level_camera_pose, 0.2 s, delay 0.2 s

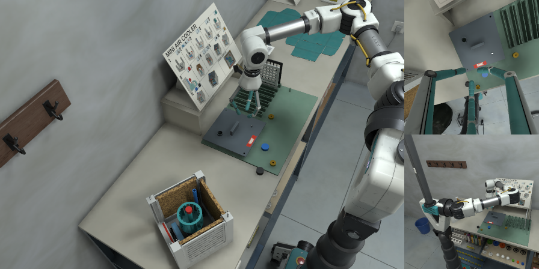R 104 993 910, -9 100 -3, 99 9 13, 33, tips 0 -23 199, 20 11 199, -20 11 199. Base. Camera 1217, -5 78 63, 100 7 0
R526748477491600497599509513033t500500500i500500500m500500500 B500500500

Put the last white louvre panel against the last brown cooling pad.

R537749510494600498590506544033i499500500m501500499
